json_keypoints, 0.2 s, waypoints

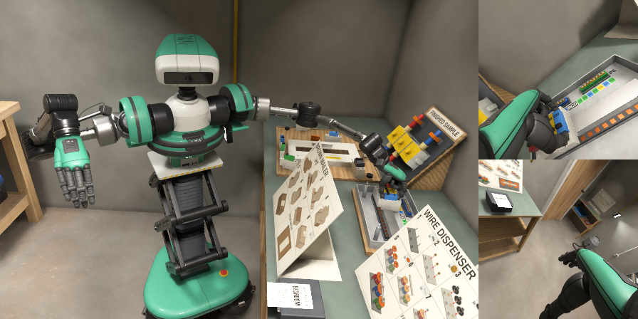R 428 -410 309, 0 0 -100, 100 0 0, 96, tips 15 -12 123, 21 106 124, 4 106 125, -13 107 122, -28 104 102. L 575 581 92, 4 -2 -100, -58 -82 -1, 24, tips 14 -20 124, 15 -74 125, 6 -45 63, -10 -43 56, -22 -42 51. Base. Camera 1266 -405 826, -77 40 -49, 45 89 3
{"right": {"points": [427.3, -410.0, 428.9, 369.6, -409.6, 308.8, 485.6, -409.6, 309.1], "thumb": [14.9, -12.0, 123.1], "index": [21.1, 105.6, 124.2], "middle": [3.9, 106.3, 125.3], "ring": [-12.5, 106.7, 121.6], "little": [-28.1, 104.4, 102.2]}, "left": {"points": [570.6, 583.0, 211.8, 562.6, 563.1, 91.6, 588.1, 599.3, 92.1], "thumb": [14.2, -20.2, 123.9], "index": [15.1, -73.9, 125.1], "middle": [6.5, -45.1, 63.0], "ring": [-10.5, -43.2, 55.8], "little": [-21.9, -41.7, 51.1]}, "base": [0.0, 0.0, 0.000]}

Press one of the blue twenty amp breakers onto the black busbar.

{"right": {"points": [430.5, -406.7, 429.9, 372.5, -406.7, 309.8, 488.5, -406.7, 309.9]}, "left": {"points": [572.9, 583.3, 214.4, 567.6, 569.8, 94.3, 584.7, 594.1, 94.5], "thumb": [17.5, -49.0, 115.7], "index": [18.5, -45.0, 116.1], "middle": [6.5, -44.8, 62.8], "ring": [-10.2, -42.8, 55.8], "little": [-21.2, -40.9, 51.7]}, "base": [0.1, 0.0, 0.000]}
